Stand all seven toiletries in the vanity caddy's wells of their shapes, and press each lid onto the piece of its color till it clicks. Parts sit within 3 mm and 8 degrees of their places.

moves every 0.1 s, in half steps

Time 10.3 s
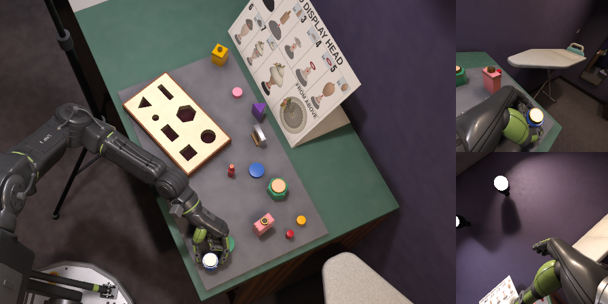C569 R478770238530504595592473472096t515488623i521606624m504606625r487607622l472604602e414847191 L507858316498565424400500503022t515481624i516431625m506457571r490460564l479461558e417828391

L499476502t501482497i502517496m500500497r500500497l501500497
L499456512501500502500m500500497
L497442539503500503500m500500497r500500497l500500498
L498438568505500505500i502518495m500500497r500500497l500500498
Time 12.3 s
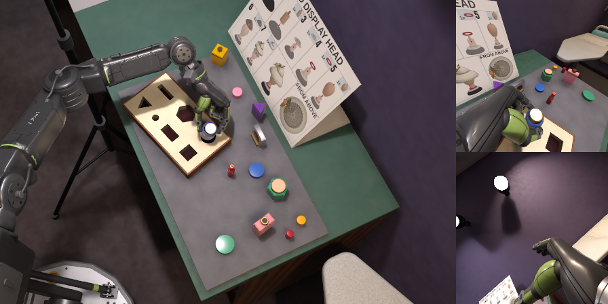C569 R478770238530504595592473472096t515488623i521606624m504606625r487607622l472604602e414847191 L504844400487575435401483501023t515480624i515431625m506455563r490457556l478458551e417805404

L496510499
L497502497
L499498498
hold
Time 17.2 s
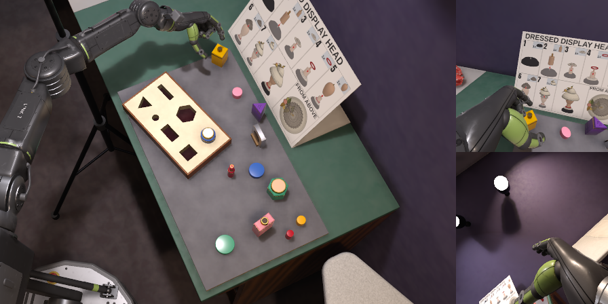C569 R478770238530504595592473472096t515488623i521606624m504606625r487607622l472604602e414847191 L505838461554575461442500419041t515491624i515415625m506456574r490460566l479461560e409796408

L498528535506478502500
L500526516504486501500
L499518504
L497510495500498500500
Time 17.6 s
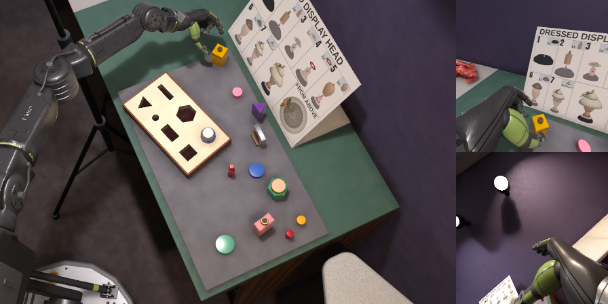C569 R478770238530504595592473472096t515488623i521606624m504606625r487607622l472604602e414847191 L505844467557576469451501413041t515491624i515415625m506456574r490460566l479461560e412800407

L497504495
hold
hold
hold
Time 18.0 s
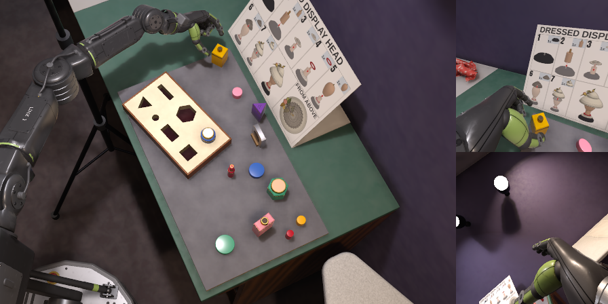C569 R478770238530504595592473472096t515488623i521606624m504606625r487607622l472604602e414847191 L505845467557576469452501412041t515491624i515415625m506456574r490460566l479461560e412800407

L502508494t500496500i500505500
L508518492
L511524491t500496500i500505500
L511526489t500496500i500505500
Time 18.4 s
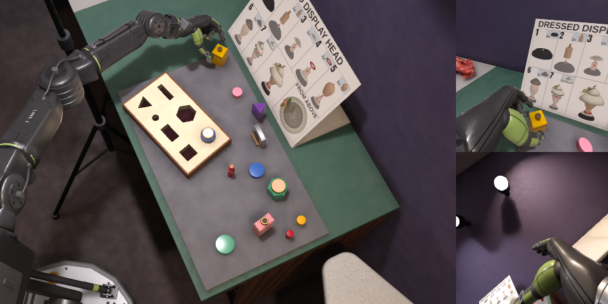C569 R478770238530504595592473472096t515488623i521606624m504606625r487607622l472604602e414847191 L507849466557576469452501412035t515488624i515420625m506456574r490460566l479461560e415803405

L509524490i500505500
L508518492t500497500i500505500
L504508493t500496500i500506500
L499502496t500496500i500506500
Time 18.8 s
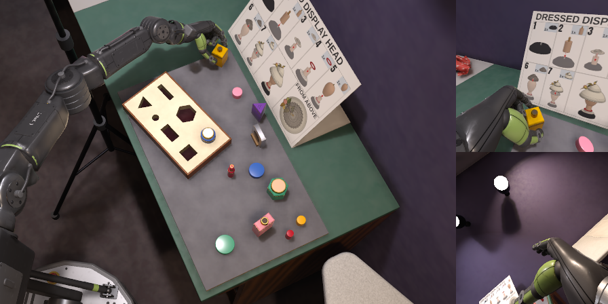C569 R478770238530504595592473472096t515488623i521606624m504606625r487607622l472604602e414847191 L509854465557576469452501412027t515483624i515427626m506457574r490460566l479461560e418806403

Lt500496500i500506500
L497498497500502500500t500496500i500506500
Lt500496500i500501500
L499496498500500500500t500495500
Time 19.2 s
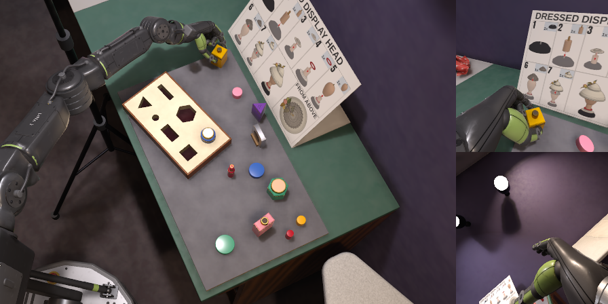C569 R478770238530504595592473472096t515488623i521606624m504606625r487607622l472604602e414847191 L509854465557576469451501413021t515480625i515431626m506457574r490460566l479461560e419806403

Lt501498499i501504499
L497496497t501492498i501512497m500500498r500500498l500499499
Lt501486497i502518496m500500497r500500497l501500497
Lt501483496i502518495m500500497
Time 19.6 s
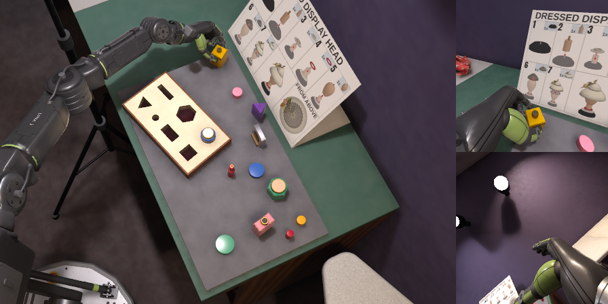C569 R478770238530504595592473472096t515488623i521606624m504606625r487607622l472604602e414847191 L509854465557576469451501413019t515479624i515434625m506456572r490460564l479461558e419806403

Lt502482496m500500497r500500497l501499497
Lt502481496m500500497r500500497l501499497
Lm500500497
Lm500500497r500500497l500500498e503508497
Le506514493
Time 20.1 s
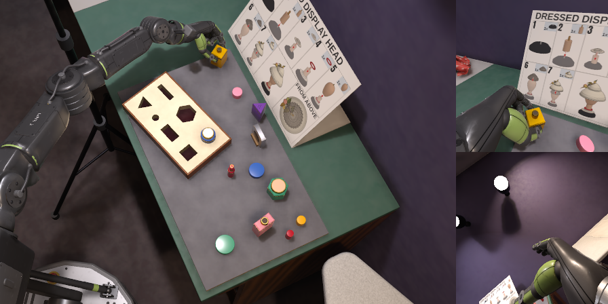C569 R478770238530504595592473472096t515488623i521606624m504606625r487607622l472604602e414847191 L509854465557576469451501413018t515478624i515434625m507456568r490460560l479460554e419807403

Lt502482496m500500497r500499497l500500498e507518490
Le509518490
Lm500500497l500499498e509516490
Lm500499498r499499498e511516489
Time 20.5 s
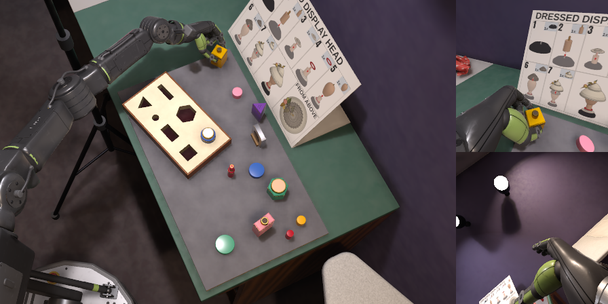C569 R478770238530504595592473472096t515488623i521606624m504606625r487607622l472604602e414847191 L509854465557576469451501413018t515478624i515434625m507456565r490459558l479460552e420811401

L499496496e514514487
Le516514488
Lm500499499r500498499l500499499e516512488
hold
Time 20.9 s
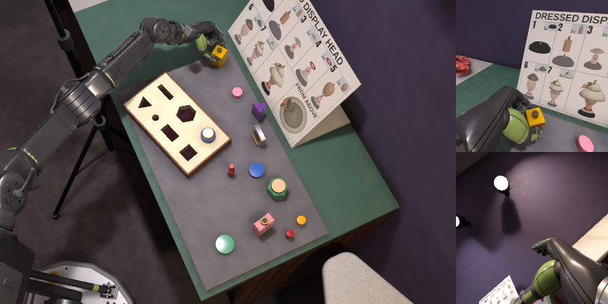C569 R478770238530504595592473472096t515488623i521606624m504606625r487607622l472604602e414847191 L509854465557576469452501413019t515478624i515434625m507455563r490458556l478459551e423814398

hold
hold
L497476495500502500500
L495454488499504502500
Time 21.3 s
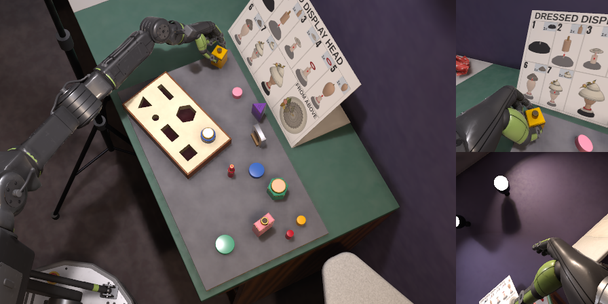C569 R478770238530504595592473472096t515488623i521606624m504606625r487607622l472604602e414847191 L509853465557576469451501413019t515478624i515434625m507455563r490457556l478458551e423814398

L488436468499506504500
L483432441498508506500
L479436419500508506500
L478444409498510506500
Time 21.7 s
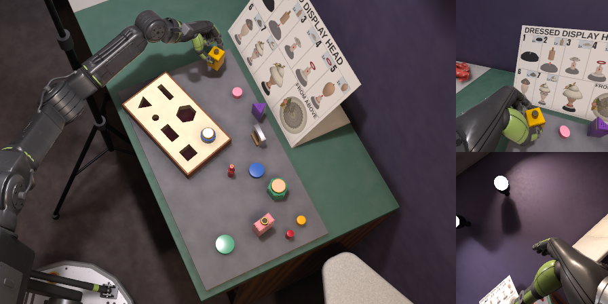C569 R478770238530504595592473472096t515488623i521606624m504606625r487607622l472604602e413847191 L506840453552579466446499416019t515478624i515434625m507455563r490457556l478458550e410817400

L478454402498512506500
L478462400498512506500
L479468398496512507500
L479474398496512507500
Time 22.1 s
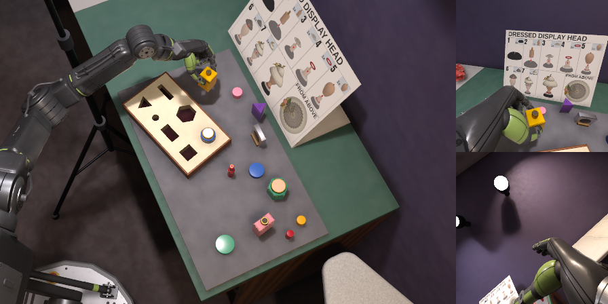C569 R478770238530504595592473472096t515488623i521606624m504606625r487607622l472604602e414847191 L502832431545581461440495420019t515478624i515434625m507455563r490457556l478458550e401822399

L477478396498512506500
L477484396498512506500
L477494396498512508500
L479502397498512508500
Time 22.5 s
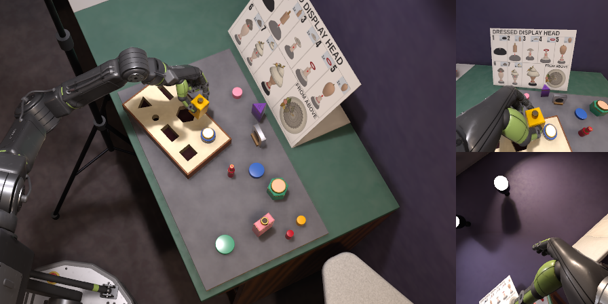C569 R478770238530504595592473472096t515488623i521606624m504606625r487607622l472604602e414847191 L497830409537583458434492425019t515478624i515434625m507455563r490457556l478458550e396826397

L481516399496512507500
L480528407496510507500
L484540431498510506500
L491546460499508504500
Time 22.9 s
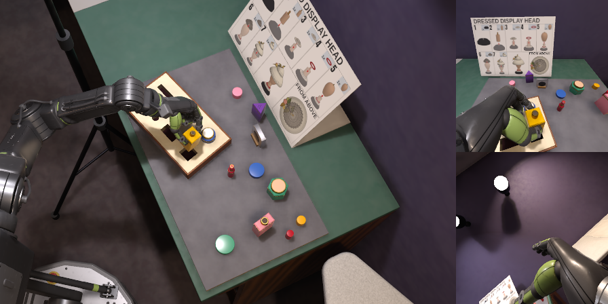C569 R478770238530504595592473472096t515488623i521606624m504606625r487607622l472604602e414847191 L492837389529584454429487431019t515478624i515434625m507455563r490457556l478458550e393831393

L495538480
L496526493499502502500
L499510498
L499504498
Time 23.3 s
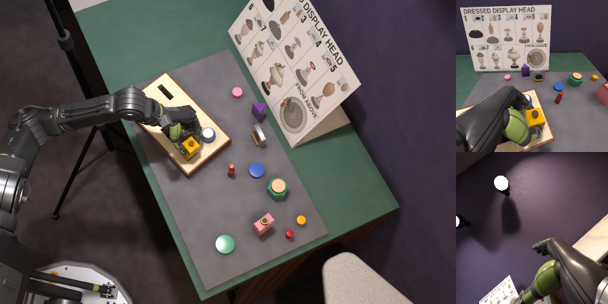C569 R478770238530504595592473472096t515488623i521606624m504606625r487607622l472604602e414847191 L492843387527584453428486432019t515478624i515434625m507455563r490457556l478458550e391833391

hold
hold
hold
L499500504502502499500
L498506506
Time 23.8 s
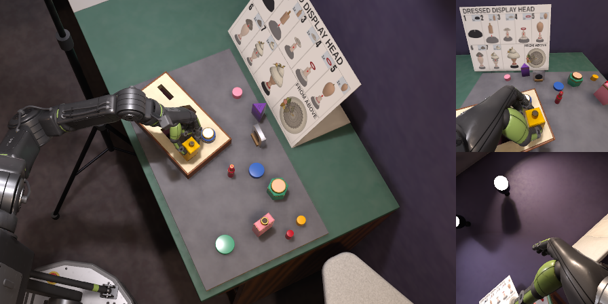C569 R478770238530504595592473472096t515488623i521606624m504606625r487607622l472604602e414847191 L492844387527584453428486432019t515478624i515434625m507455563r490457556l478458550e391833391

L497508503
L498504499t501482496
L505500497
L509498498501500498500
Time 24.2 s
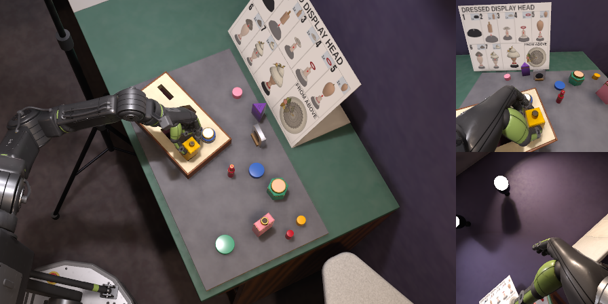C569 R478770238530504595592473472096t515488623i521606624m504606625r487607622l472604602e414847191 L492846388527584454427486433019t514478624i515434625m507455563r490457556l478458550e390834390

L501500498501500488500
L486504498500500477500
L479506500499500473500
L479508500499500475500
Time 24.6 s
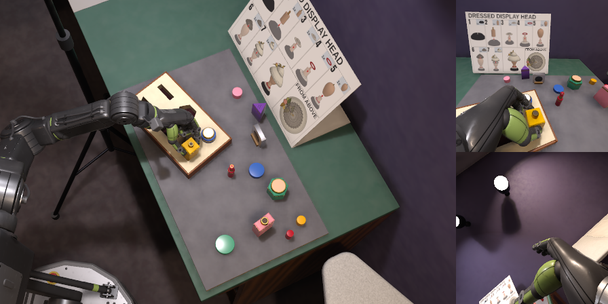C569 R478770238530504595592473472096t515488623i521606624m504606625r487607622l472604602e414847191 L492847388536581454426495433019t514478624i515434625m507455563r490457556l478458550e384839384

L488514499500500484500
L495520496
L499518498
L499514498
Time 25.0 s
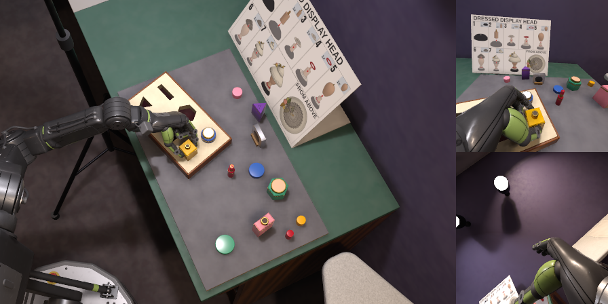C569 R478770238530504595592473472096t515488623i521606624m504606625r487607622l472604602e414847191 L490851388544577454426502433019t514478624i515434625m507455563r490457556l478458550e380842379

L499506498
hold
L499502498
hold
Lt500487497i502513496
Lt500495499i501504499
L499500498t500501500i500499500
Lt500503500i500497500
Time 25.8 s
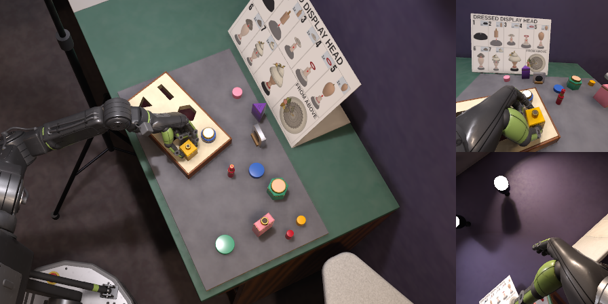C569 R478770238530504595592473472096t515488623i521606624m504606625r487607622l472604602e414847191 L490852388544577454426502433020t515479624i515432625m507455563r490457556l478458550e379842379

L501494498t500505500i500496500
L501478498t500517500i500481500m500501505r500502504l500502504
L507460496t500519500i500476500m500502507r500501504l500501503
L537452486499502498500t500514500i500482500m500502507r500502507l501502506
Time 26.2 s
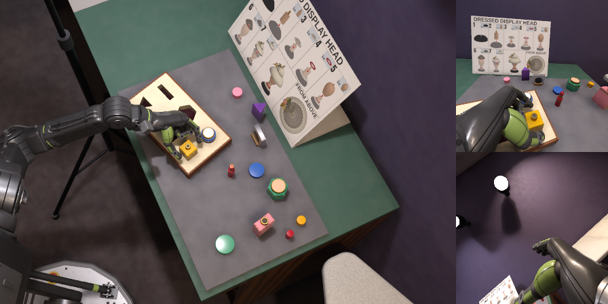C569 R478770238530504595592473472096t515488623i521606624m504606625r487607622l472604602e414847191 L491848388544577453426502433042t515493624i515415626m507456567r490458559l478460553e381841380

L569452478497504497500m500500506r500500504l501501502
L589464471497504497500t500501500m500500505r500500504l500500502
L596478469497504497500r500500502l500500502
L597486467497504497500r500500502
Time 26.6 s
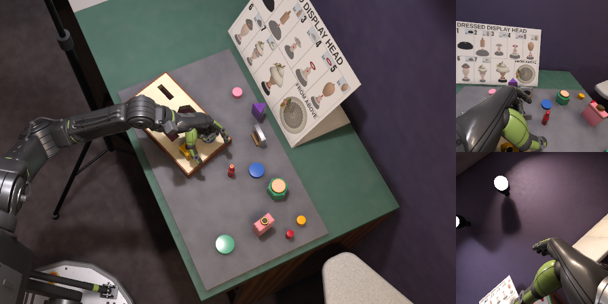C569 R478770238530504595592473472096t515488623i521606624m504606625r487607622l472604602e414847191 L509840382544575450424502435051t515498624i515408626m507457574r490459564l478460556e399839385

L597492465497506497500r500500502
L597500465497506497500r500500502l500500502
L595506464497504497500r500501501
L593514466497504497500r500501501
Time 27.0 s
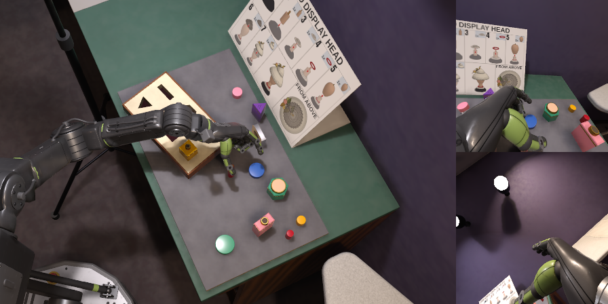C569 R478770238530504595592473472096t515488623i521606624m504606625r487607622l472604602e414847191 L530840375543573446421501438051t515498624i515408626m507457574r490459566l478460559e419837383

L586522468497504495500l501500501
L566530473497502495500
L543534479497502497500
L522530489
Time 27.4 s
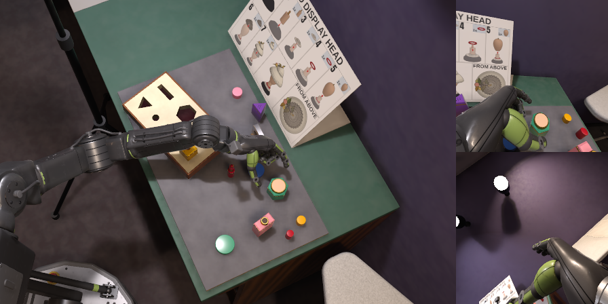C569 R478770238530504595592473472096t515488623i521606624m504606625r487607622l472604602e414847191 L546847370543571443420501440051t515498624i515408626m507457574r490460566l479461560e431836376

L505522497
L497512497
L497504497
hold
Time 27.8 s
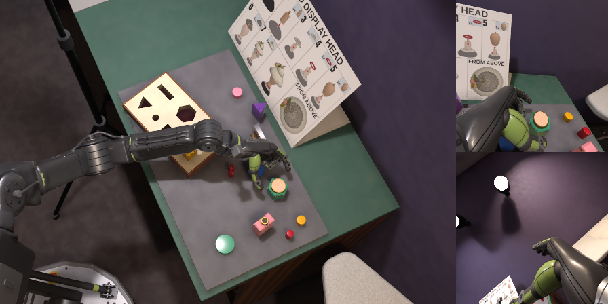C569 R478770238530504595592473472096t515488623i521606624m504606625r487607622l472604602e414847191 L546850370543570443420501440051t515498624i515408626m507457574r490460566l479461560e431837375

hold
hold
L502506494500502500500t500495500i500504500
L505516489
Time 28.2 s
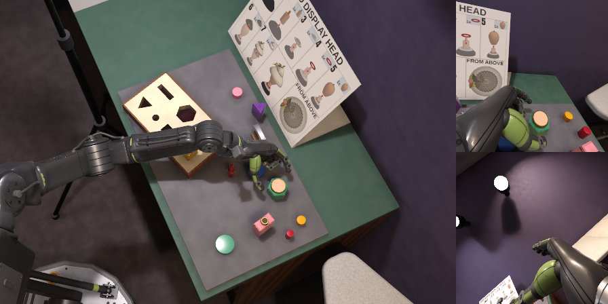C569 R478770238530504595592473472096t515488623i521606624m504606625r487607622l472604602e414847191 L547852369543570443419501441048t515496624i515410626m507457574r490460566l479461560e432837374

L508520486500502500500t500495500
L511520484t500495500i500504500
L508518486501502498500i500504500
L505514489t500496500i500504500
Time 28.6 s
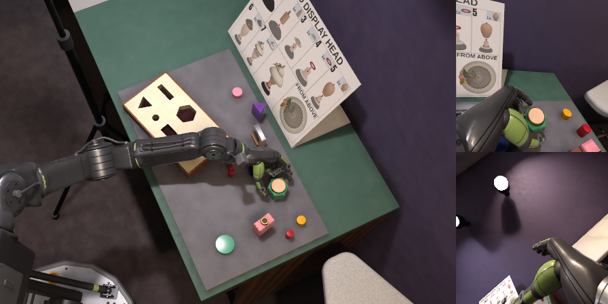C569 R478770238530504595592473472096t515488623i521606624m504606625r487607622l472604602e414847191 L549856366542570442419501442040t515491624i515415626m507457574r490460566l479461560e433838372

L502508494t500496500i500504500
L499502498t500496500i500504500
Li500504500
Lt500497500i500504500
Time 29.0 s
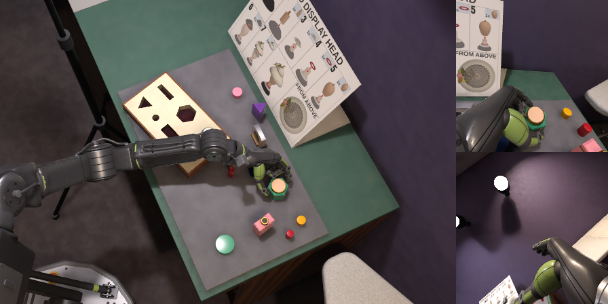C569 R478770238530504595592473472096t515488623i521606624m504606625r487607622l472604602e414847191 L550857366542570443419501442034t515487624i515420626m507457574r490460566l479461560e434838371

Lt500497500i500505500
Lt500496500i500505500
Lt500496500i500506500
Lt501500500i500502500
Lt501494499i501507499m500500499r500500499l500500499
Lt501487498i502513497m500500497r500500497l500500497
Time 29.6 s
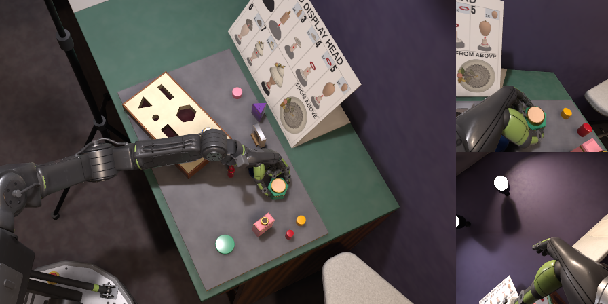C569 R478770238530504595592473472096t515488623i521606624m504606625r487607622l472604602e414847191 L550857366542570443419501442030t515485624i515424626m507457574r490460566l479460560e434838371

L498494499t501482497i502517496
L496476501501500502500m500500497r500500497
L491454504t501481497i501517497m500500497r500500497l501499498
L476434520501498502500i502517497m500500497r500500497l501499498
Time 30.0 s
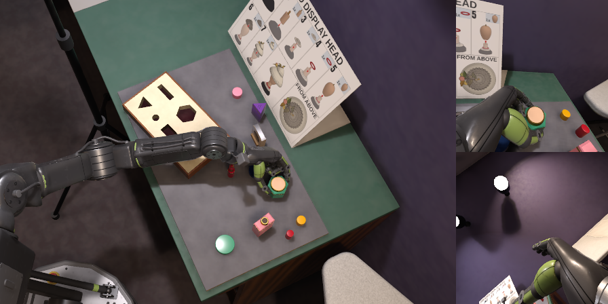C569 R478770238530504595592473472096t515488623i521606624m504606625r487607622l472604602e414847191 L549853367541571443419501442028t514484624i515426625m507456570r490460562l479460557e434837372

L456426538503496505500t502481497m500500497r500500497l501499498
L438432549502496507500t502482497m500500497r500500497l500500498
L428444557502496507500
L424456562502496507500m500500497r500499497l500500498
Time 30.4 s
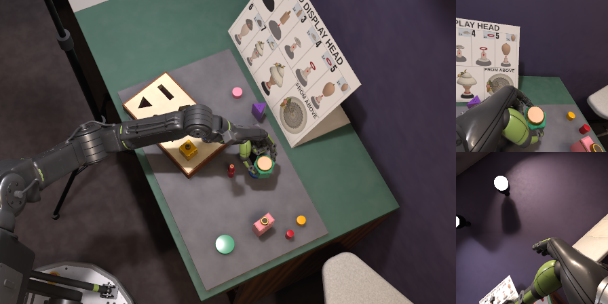C569 R478770238530504595592473472096t515488623i521606624m504606625r487607622l472604602e414847191 L537839377540574446421498439028t514483624i515425625m507456566r490460559l479460554e426834382

L422466563502498507500
L419474565500498506500
L417480566500496506500m500499498r499499499l500499498
L417486566502496507500
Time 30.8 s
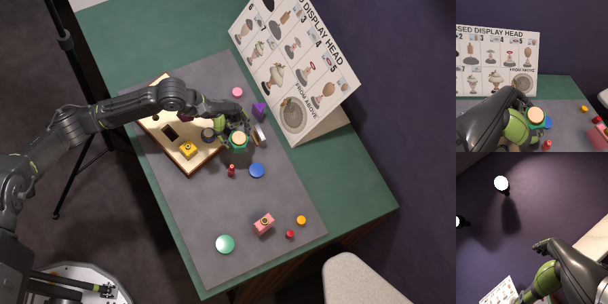C569 R478770238530504595592473472096t515488623i521606624m504606625r487607622l472604602e414847191 L519834391538576448423495437028t514483624i515425625m507456564r490459557l479459552e413830391

L415490567502496507500
L415498567502498507500r500499499
L417506566502498507500
L420516563502496507500
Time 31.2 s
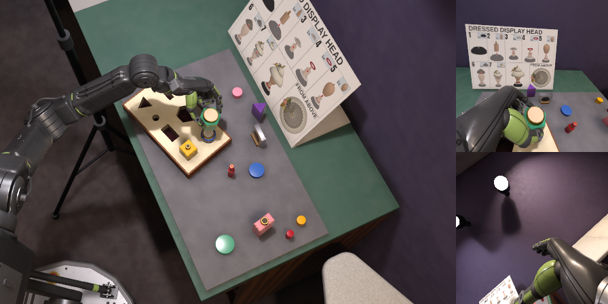C569 R478770238530504595592473472096t515488623i521606624m504606625r487607622l472604602e414847191 L502834406536579450424493435028t515483624i515425625m507455563r490458556l478458551e400830394

L425526558502496507500
L442536544502498507500
L461540528503498505500
L482534514
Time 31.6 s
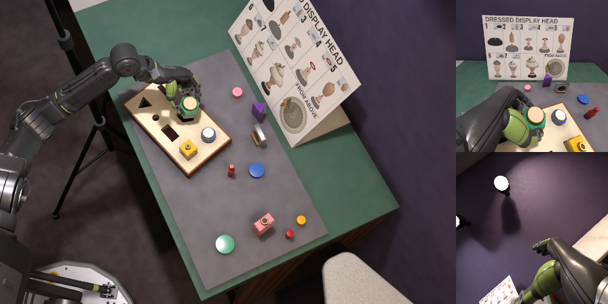C569 R478770238530504595592473472096t515488623i521606624m504606625r487607622l472604602e414847191 L489842416533581452426491433028t515483624i515425625m507455563r490458556l478458551e392832392

L493522502
L499512498
hold
L498498499
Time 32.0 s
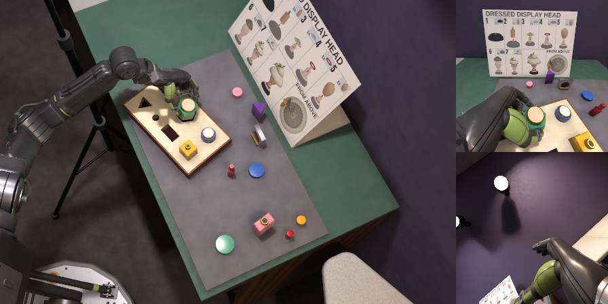C569 R478770238530504595592473472096t515488623i521606624m504606625r487607622l472604602e414847191 L489846417533581452426491433028t515483624i515425625m507455563r490458556l478458551e391834390

hold
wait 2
L498504499
L498512499
L498512499499498502500
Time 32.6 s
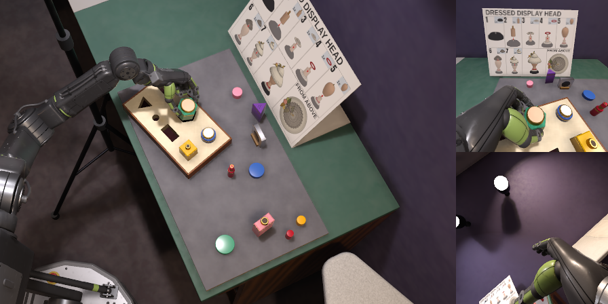C569 R478770238530504595592473472096t515488623i521606624m504606625r487607622l472604602e414847191 L488847417533581452426491433028t515483624i515425625m507455563r490458556l478458551e391834390

L501506498
L505502497
L507500496501500498500
L501500498497500487500
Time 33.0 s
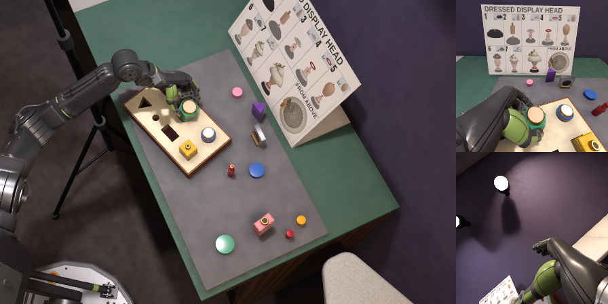C569 R478770238530504595592473472096t515488623i521606624m504606625r487607622l472604602e414847191 L490849417533581452427490432028t515483624i515425625m507455563r490458556l478458551e391834390

L489504501494500477500
L484508504493500473500
L484512504493500473500
L489516501496500484500
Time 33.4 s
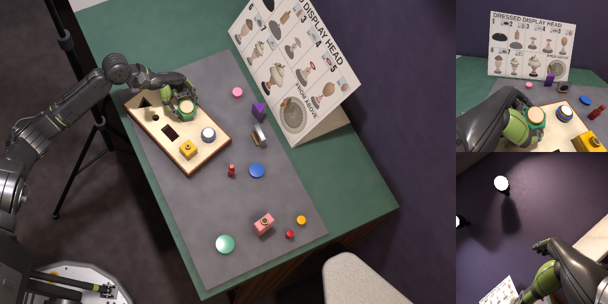C569 R478770238530504595592473472096t515488623i521606624m504606625r487607622l472604602e414847191 L488850417545573449426499433028t515483624i515425625m507455563r490458556l478458551e388841383

L497518497
L499516496
L499514498
hold
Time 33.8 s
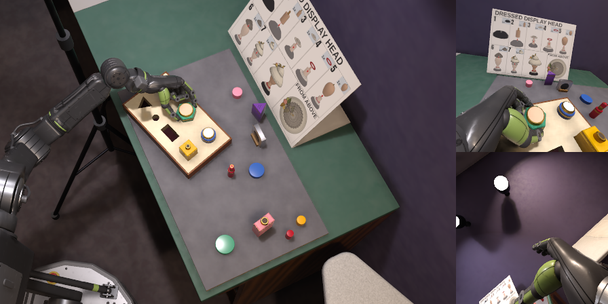C569 R478770238530504595592473472096t515488623i521606624m504606625r487607622l472604602e414847191 L487855418549570448426501433028t515483624i515425625m507455563r490458556l478458551e388842381

L499500498
L499500498500500500500
hold
Lt501486498i501513498r500499500
Lt500495499i500504499
L499498498t500501500i500499500r500501500
L499496498t500503500i500497500r500501500
L501492498t500505500i500495500
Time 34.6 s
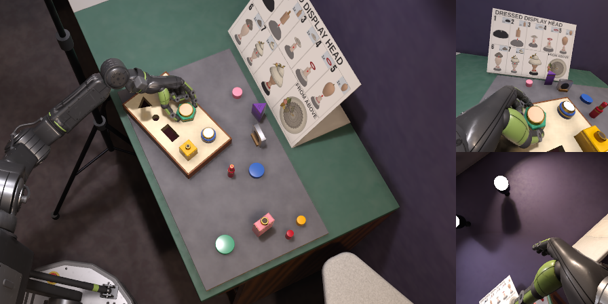C569 R478770238530504595592473472096t515488623i521606624m504606625r487607622l472604602e414847191 L487855417549570448426501433031t515485624i515423625m507455563r490458556l478458551e388843380

L502474494t500516500i500483500m500501505r500501504l500501504
L508454488t500513500i500485500m500502507l500501503
L522442465499502498500t500508500i500491500m500502508r500501507l501502506
L540438439497502497500m499500506l500500503
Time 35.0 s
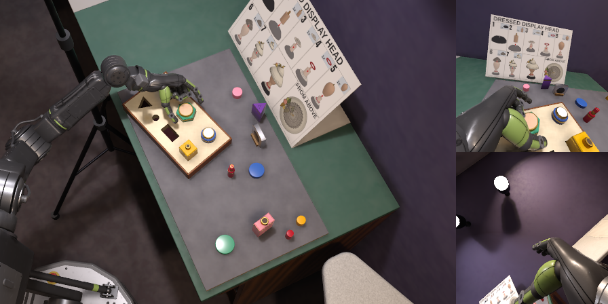C569 R478770238530504595592473472096t515488623i521606624m504606625r487607622l472604602e414847191 L490847414549570447426502433051t515498624i515408626m507457569r490459561l478460554e389841382

L553446422m499499504r500500504l500500503
L557456416499502498500m500499503r500500502l500500502
L558466412r500500502
L559474409497502497500
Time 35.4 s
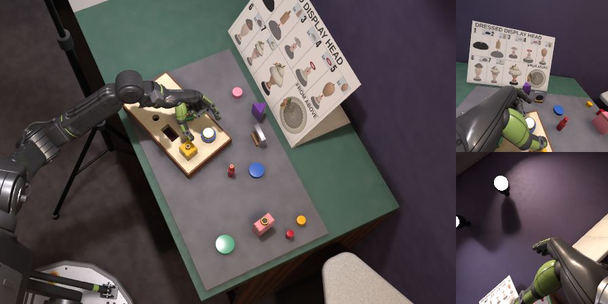C569 R478770238530504595592473472096t515488623i521606624m504606625r487607622l472604602e414847191 L502837396549568446425502434051t515498625i515408626m506457574r490460565l478460558e396842382

L559480409l500500501
L559484409499502498500r500500501
L560486407499504498500
L560490407497504497500l501501501
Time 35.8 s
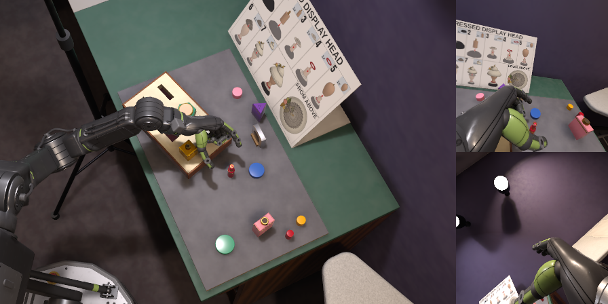C569 R478770238530504595592473472096t515488623i521606624m504606625r487607622l472604602e414847191 L515834376549567444424501435051t515498625i515408626m506457574r490460566l478460559e407844378

L558494406
L558500406499502498500
L557506410499502498500
L553512415498502499500
